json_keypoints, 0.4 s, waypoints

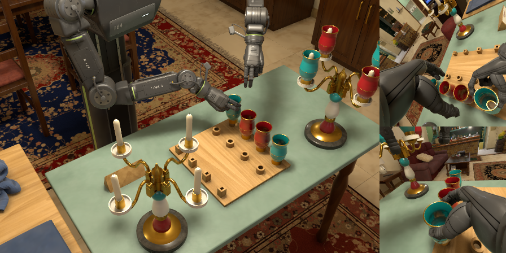R 439 185 125, 16 75 -64, 98 -21 0, 45, tips 13 9 105, 20 67 105, 6 65 106, -8 33 50, -18 33 45. L 483 197 253, 0 0 -100, -65 76 0, 68, tips 13 1 105, 20 -79 106, 5 -79 105, -8 -33 56, -18 -33 50. Base. Camera 1187 -771 1090, -53 52 -67, 70 71 -1
{"right": {"points": [419.5, 95.3, 202.6, 407.6, 192.0, 125.5, 470.7, 178.2, 125.4], "thumb": [12.8, 8.8, 104.7], "index": [19.7, 66.6, 105.4], "middle": [5.6, 65.3, 105.6], "ring": [-8.4, 33.3, 50.1], "little": [-17.9, 33.1, 45.2]}, "left": {"points": [483.0, 197.4, 372.5, 455.0, 230.9, 252.4, 511.9, 163.7, 252.7], "thumb": [12.5, 1.3, 104.5], "index": [19.9, -79.2, 105.8], "middle": [5.1, -79.4, 105.2], "ring": [-8.5, -33.5, 55.7], "little": [-18.3, -33.0, 49.7]}, "base": [0.0, 0.0, 0.000]}

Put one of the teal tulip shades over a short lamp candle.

{"right": {"points": [421.5, 66.2, 256.9, 416.3, 161.0, 179.4, 465.3, 150.8, 179.8], "thumb": [14.1, 26.9, 102.7], "index": [18.8, 57.1, 104.3], "middle": [5.4, 53.6, 103.0], "ring": [-8.4, 34.3, 47.4], "little": [-18.1, 34.1, 43.5]}, "left": {"points": [482.7, 197.3, 372.6, 454.6, 231.0, 252.5, 511.9, 163.5, 252.8], "thumb": [12.4, 1.3, 104.5], "index": [19.9, -79.9, 105.7], "middle": [5.1, -79.6, 105.2], "ring": [-8.5, -33.4, 55.7], "little": [-17.9, -33.1, 49.0]}, "base": [0.0, 0.0, 0.001]}
